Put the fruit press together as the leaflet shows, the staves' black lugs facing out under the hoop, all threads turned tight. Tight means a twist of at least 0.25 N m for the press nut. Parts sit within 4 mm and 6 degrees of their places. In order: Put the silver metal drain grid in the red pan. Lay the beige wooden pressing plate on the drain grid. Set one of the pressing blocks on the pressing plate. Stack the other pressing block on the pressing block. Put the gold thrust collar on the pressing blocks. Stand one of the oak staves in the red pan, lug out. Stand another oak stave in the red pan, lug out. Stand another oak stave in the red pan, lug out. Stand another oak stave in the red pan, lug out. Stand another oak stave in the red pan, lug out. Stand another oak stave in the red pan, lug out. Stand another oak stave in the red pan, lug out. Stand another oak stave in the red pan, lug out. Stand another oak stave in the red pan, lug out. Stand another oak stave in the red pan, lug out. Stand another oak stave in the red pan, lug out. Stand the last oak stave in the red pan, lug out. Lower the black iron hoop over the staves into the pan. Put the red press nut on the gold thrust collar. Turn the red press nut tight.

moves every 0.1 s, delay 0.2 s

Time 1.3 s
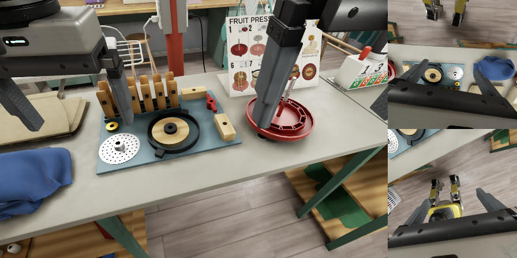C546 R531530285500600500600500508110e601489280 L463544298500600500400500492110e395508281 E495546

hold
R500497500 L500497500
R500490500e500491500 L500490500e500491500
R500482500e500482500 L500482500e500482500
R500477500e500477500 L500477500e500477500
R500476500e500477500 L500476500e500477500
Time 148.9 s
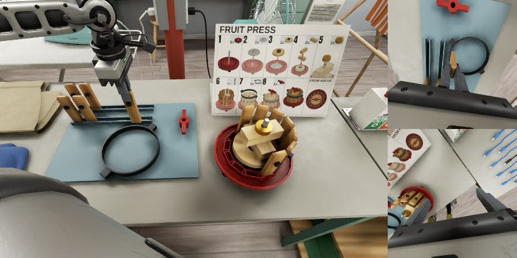C552 R619558320500600500590500456110e613510248 L461588346499600501494501400011e399525313 E526552

L557494466500504500500
L558493468499504500500
L558493469499504500500
L559493470500504499500e558492523
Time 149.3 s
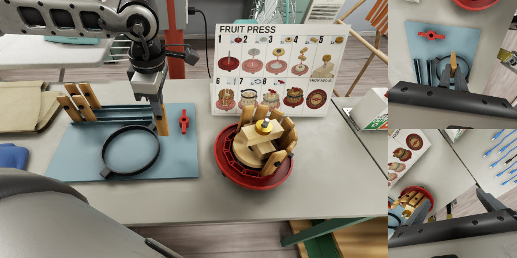C552 R618558320500600500590500456110e613510248 L485586331499600500488500401011e417522325 E526552

L559494471500504499500e563489517
L560494473500504499500
L560494474500504500500
L560494475500504500500
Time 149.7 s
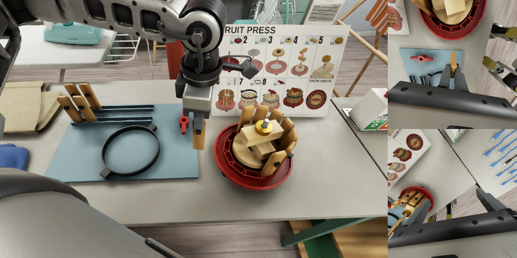C552 R619558320500600500590500456110e613510248 L510583319499600500482500402011e443518333 E526552

L556502477500503499500
L549512481500503499500
L530520489
L511523497
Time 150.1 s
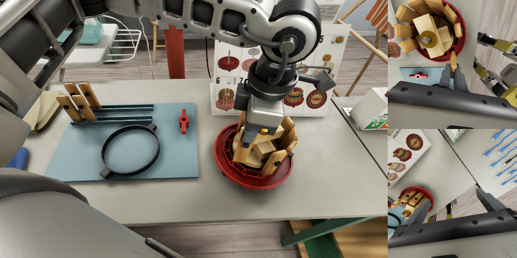C552 R618558320500600500590500456110e612510248 L534582308499600500478500403011e469519331 E526552

L501516501
L499507501
hold
L500500500
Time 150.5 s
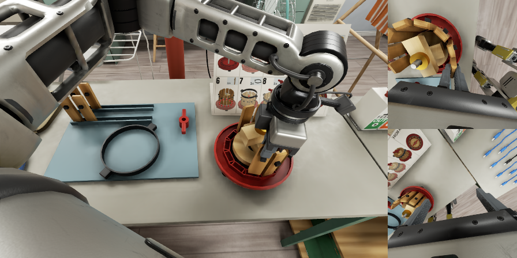C552 R619558320500600500590500456110e613510248 L540590306500600500477500403011e473523330 E526552

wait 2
L500501501
L499503501
L498504501
L499505500
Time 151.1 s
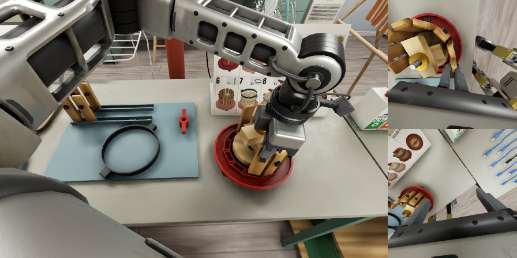C552 R618558320500600500590500456110e612510248 L540590306500600500476500403011e473523331 E526552

L500506500
L500506500
L500506500
L500506500
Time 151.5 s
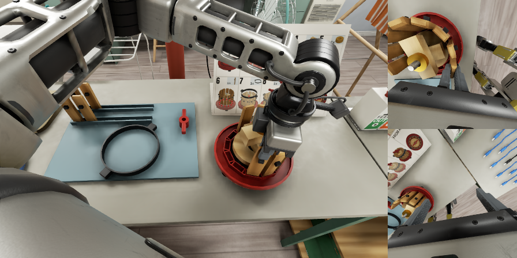C552 R618558320500600500590500456110e612510248 L539592307500600500476500403011e473524331 E526552

L500505500
L500505500
L500505500
hold
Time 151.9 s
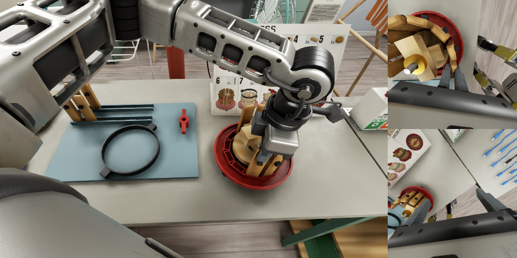C552 R618558320500600500590500456110e612510248 L539595307500600500476500403011e473525331 E526552

L500501500
hold
hold
L500500500500500500510
L500500500500500500506
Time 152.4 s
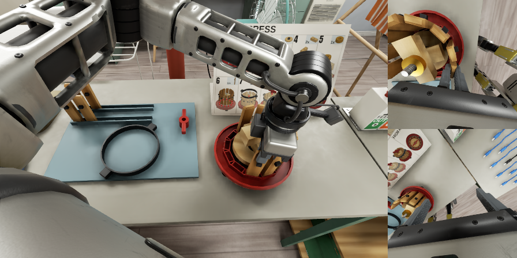C552 R618558320500600500590500456110e612510248 L539596307500600500476500403011e473526331 E526552

hold
hold
L500497500
L498485500
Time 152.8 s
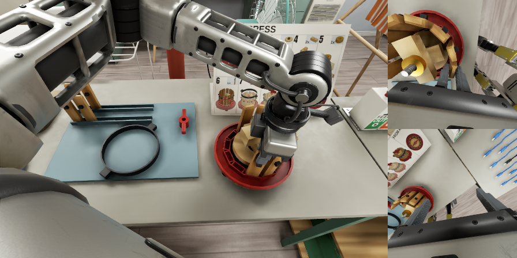C552 R618558320500600500590500456110e612510248 L539596307500600500476500403017e473526331 E526552

L492474503
L476476510500499500500
L460485517500498500500e458487507
L451495521500497500500
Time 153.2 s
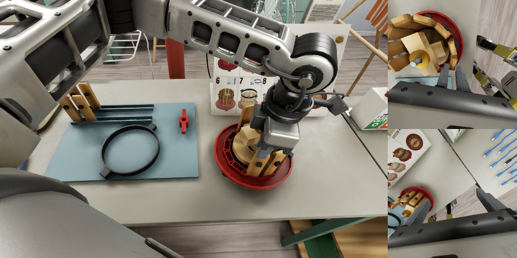C552 R618558320500600500590500456110e612510248 L534588308500600500477500403017e467522332 E526552

L449500522499497500507
L448503522499497501500
L448503522500497501500
L449503521500497500500
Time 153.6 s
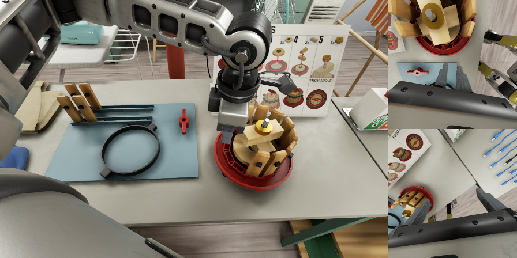C552 R618558320500600500590500456110e613510248 L513587318500600500481500402024e443521333 E526552

L449503521500497500500
L448504522500496501500e448502480
L448503522500496501500e450501476
L449502522500497500500
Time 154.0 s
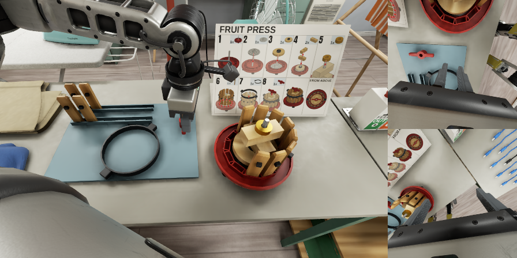C552 R619558320500600500590500456110e613510248 L491589327500600500486500401024e420522327 E526552

L448503522500497501500
L448504522500497501500
L449503522500497501500
L449502522501497500500
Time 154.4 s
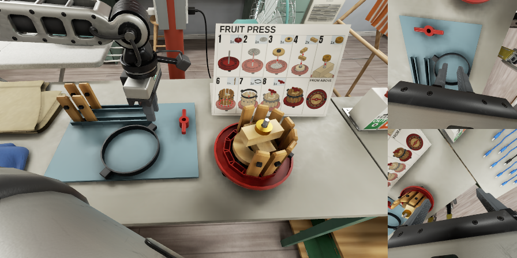C552 R619558320500600500590500456110e613510248 L469590337500600500491500400024e401525314 E526552

L448503521500497500500
L448503521500497501500
L449503522500497501500
L449503522501497500500
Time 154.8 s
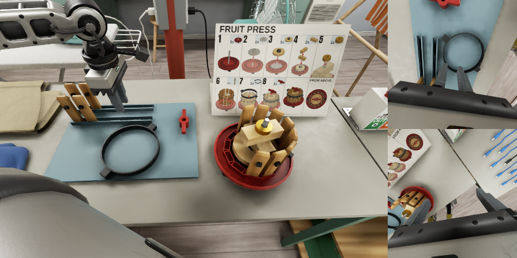C552 R619558320500600500590500456110e613510248 L447591346500600500495500400024e390528302 E526552

L448503522500497500500
L449503522500497501500
L452502521500497501500
L461502517501497500500
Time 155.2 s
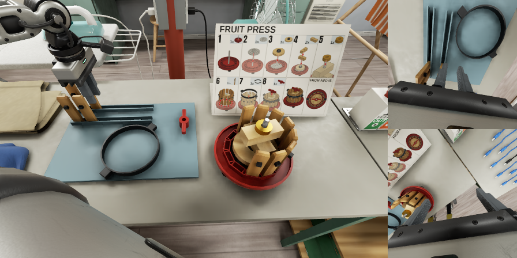C552 R619558320500600500590500456110e613510248 L424592356500600499500499400024e386529296 E526552

L472502511
L485501506
hold
L500499501
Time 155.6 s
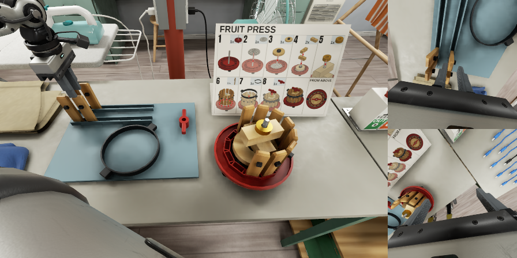C552 R619558320500600500590500456110e613510248 L412593361501600500502500400024e385529294 E526552

hold
hold
L500502500500499500500
L500509500500498500500
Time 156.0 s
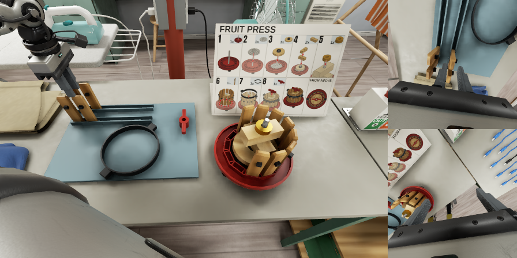C552 R619558320500600500590500456110e613510248 L411593361500600500502500400024e385529294 E526552

L499517500499498501500
L499520500
L499519500500499500500
L500513500
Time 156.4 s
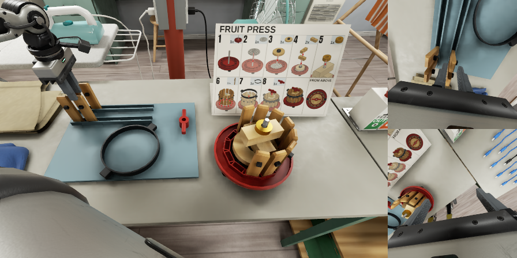C552 R618558320500600500590500456110e613510248 L411599361499600499505499400024e386529296 E526552

L500507500500500500476
hold
hold
hold
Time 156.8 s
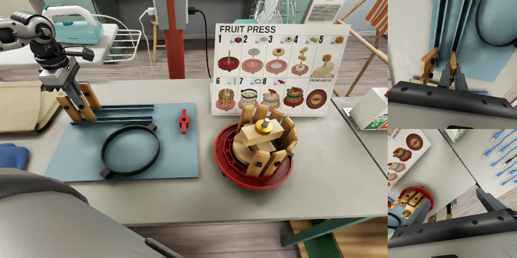C552 R618558320500600500590500456110e612510248 L411602361500600500505500400011e386529296 E526552

L500498500
L501486500
L505474500500502500500
L524475495500514500500
L545483491500526500500
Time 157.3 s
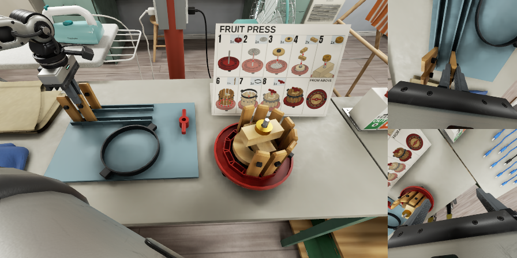C552 R618558320500600500590500456110e613510248 L412598361500600499505499400011e386529295 E526552

L558491490500533500500
Re500501500 L561494489500535500500e514494522
L562495488500536499500
L562494489500536499500
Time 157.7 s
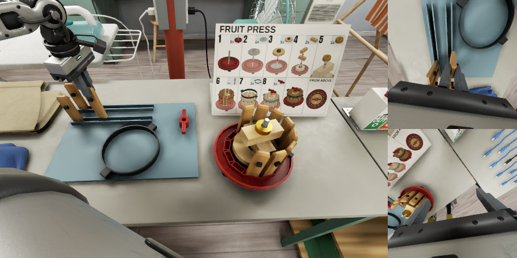C552 R618558320500600500590500456110e613510248 L431592357499600500467500406011e389528301 E526552

L562496488499535500500
L561496488499535500500
L561495488500535499500
L562495488500535499500
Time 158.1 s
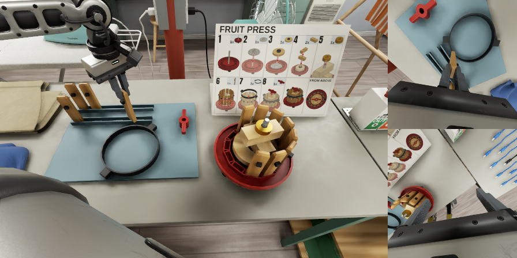C552 R618558320500600500590500456110e613510248 L457590352499600500423499436011e400525314 E526552

L562495489500535500500e543490529
L561495489500535500500
L561495489500535499500
L561496488499536499500
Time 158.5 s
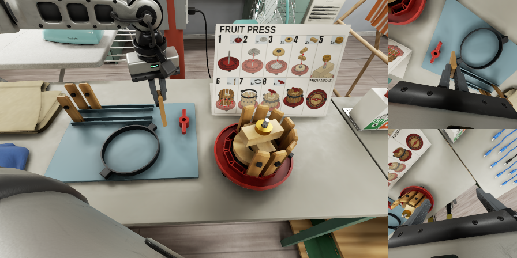C552 R618558320500600500590500456110e613510248 L484588347499600500401499483011e419521326 E526552

L562495489500536500500
L562495489500535500500
L560496489500534499500e557498506
L555498489500532499500e551498501
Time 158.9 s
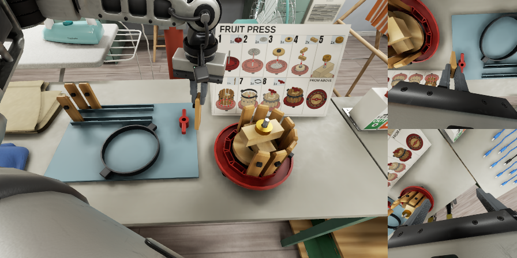C552 R618558320500600500590500456110e613510248 L510586342499600500407499536011e443521333 E526552

L536508493500521499500
L516518497500510500500
L504515500
hold
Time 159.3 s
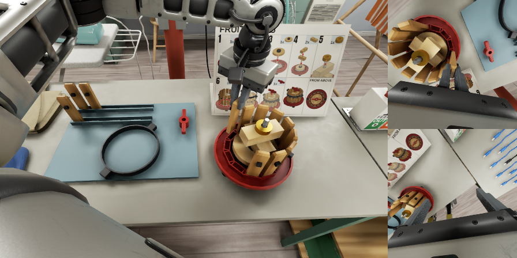C552 R618558320500600500590500456110e612510248 L529587338499600500427500568011e459522333 E526552

L500500500
hold
hold
hold
hold
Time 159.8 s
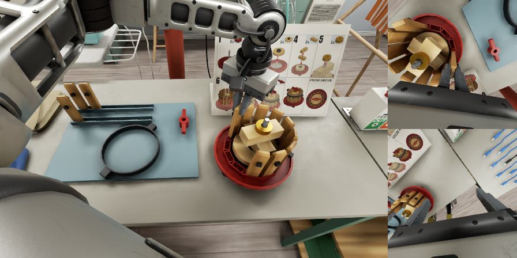C552 R618558320500600500590500456110e613510248 L530590338499600500428500569011e459523333 E526552

hold
L499500500
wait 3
L501501501
L501502501
L501504501
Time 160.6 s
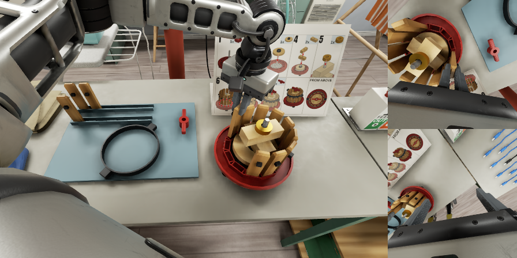C552 R618558320500600500590500456110e613510248 L530590338500600500428500569011e459523333 E526552

L500505501
L500506500
L500506500
L500506500
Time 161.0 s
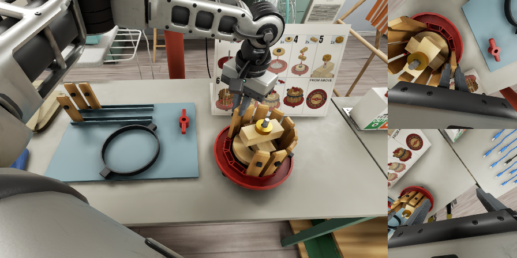C552 R618558320500600500590500456110e613510248 L530592338499600500428500569011e460524333 E526552

L500506500
L500506500
L500506500
L500505500
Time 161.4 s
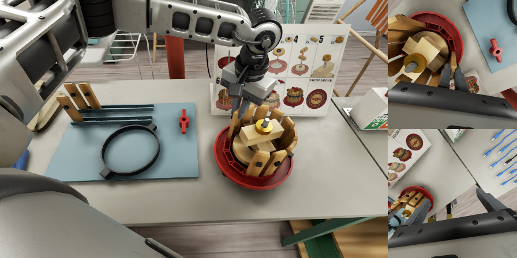C552 R618558320500600500590500456110e613510248 L530595338499600500428500569011e460526333 E526552

hold
hold
L500500500500500500510
L500500500500500500506
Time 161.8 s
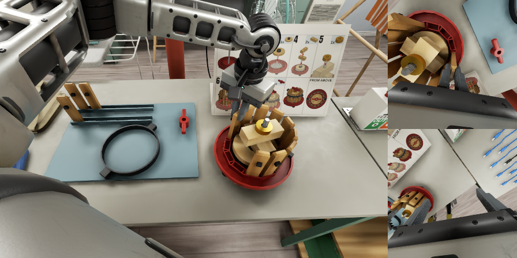C552 R618558320500600500590500456110e613510248 L530596338499600500428500569011e460526333 E526552

hold
L499492500
L498480501500499500500
L484475505500491500500
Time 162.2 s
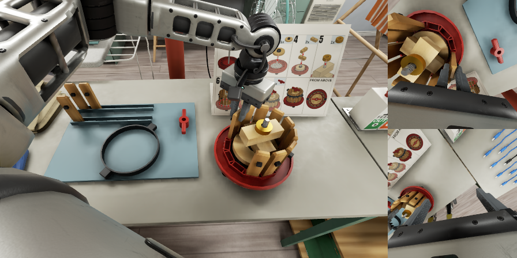C552 R618558320500600500590500456110e613510248 L530595338499600500428500569017e460526333 E526552

L464479511500480500500
L448489516500471500500
L442498518500467500507
L441503518500466500500e446498491
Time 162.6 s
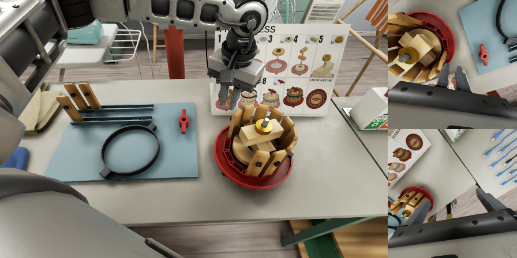C552 R618558320500600500590500456110e613510248 L517587343500600500412500548017e446522334 E526552

L441504518500466500500
L440504518500466500500
L440504519500466500500
L440504519500466501500
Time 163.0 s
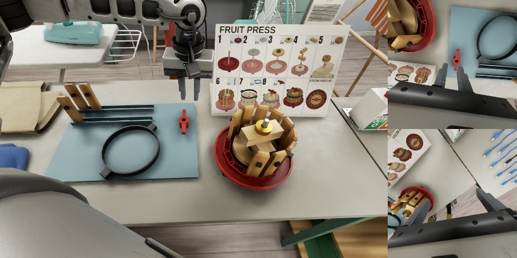C552 R618558320500600500590500456110e613510248 L491588351501600500400501499024e423522328 E526552

L440504518500466501500
L440504518500466500500
L440503519500467500500
L440503519500467501500
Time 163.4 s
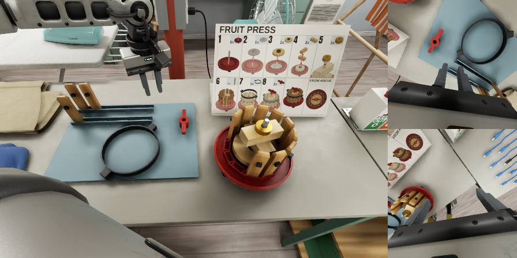C552 R618558320500600500590500456110e613510248 L466590359501600500413501450024e406525319 E526552

L441504519500466501500
L441504519500466500500
L441503519500466500500
L441503518500467500500
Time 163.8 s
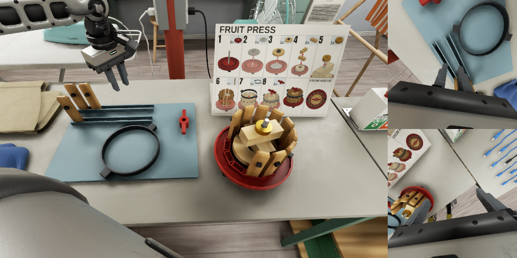C552 R618558320500600500590500456110e613510248 L440592367500600500448500414024e396527310 E526552

L443503517500468501500
Re500501500 L453503515500473501500e498498497
L466502511500480500500e500497500
L480501507501489500500
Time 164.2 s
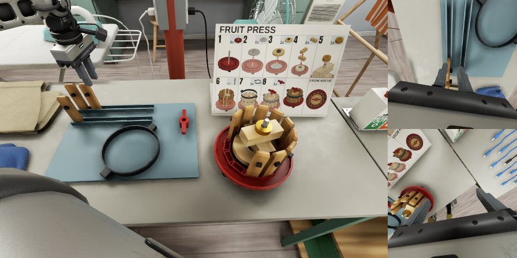C552 R618558320500600500590500456110e613510248 L416593374500600499492499400024e394527307 E526552

L492501502501496501500
L498500501500499501500
hold
hold
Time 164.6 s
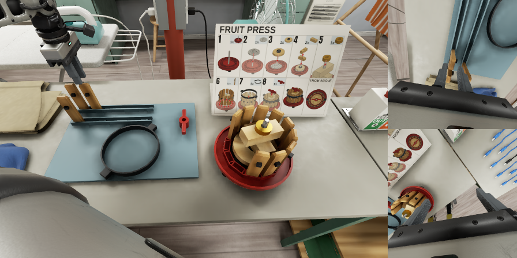C552 R619558320500600500590500456110e613510248 L411593376500600500503500400024e394527307 E526552

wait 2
L501501500
L500509499
L500517499500499500500
L500520499
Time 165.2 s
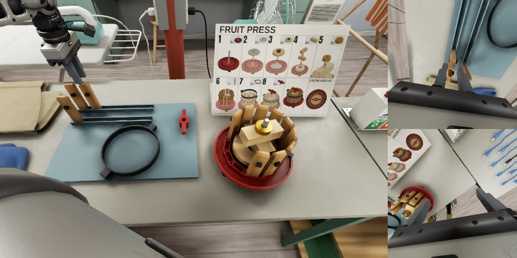C552 R618558320500600500590500456110e613510248 L411595376500600500503500400024e394527307 E526552

L500518500
L500512500
L500507500500500500476
hold
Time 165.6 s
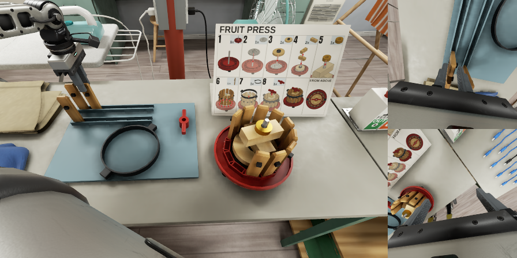C552 R618558320500600500590500456110e613510248 L411602376500600500504500400024e395529308 E526552

hold
hold
L500498500
L500487500
L504476499501501500500
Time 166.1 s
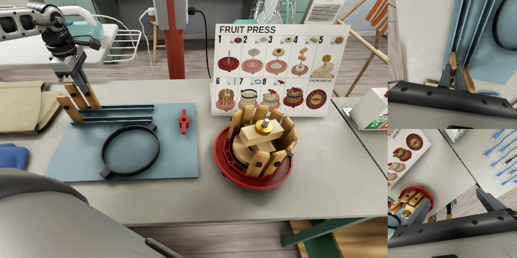C552 R618558320500600500590500456110e613510248 L411602376500600500504500400011e395529308 E526552

L521476489500504500500
L539482479500508500500
L551489473500510500500
L555493471500510500500
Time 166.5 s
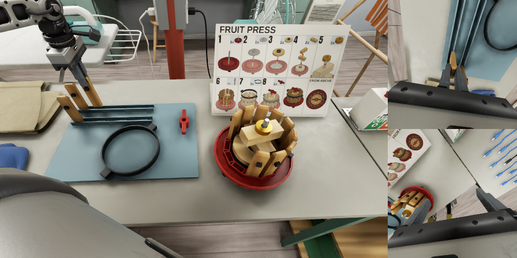C552 R619558320500600500590500456110e613510248 L419593371500600500498500400011e392528305 E526552

L557496470499511500500
L557496470499511499500e509496510
L557496470499511499500e513494514
L557496470500511499500e517494518
